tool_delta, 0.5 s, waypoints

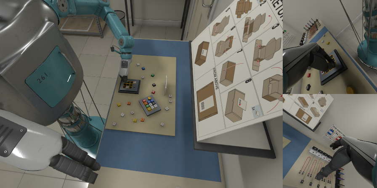R -143 288 69, 0 100 0, 95 0 -32, 96, tips 15 -12 123, 21 106 124, 4 106 125. L -121 774 625, 0 100 0, 8 0 100, 0, tips 15 -39 124, 17 -51 125, 6 -43 74. Base. Camera 818, -3 83 56, 100 3 0

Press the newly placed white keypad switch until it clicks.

R501501500500500500500 L500502497499500500500t500501500i500499500m500500499
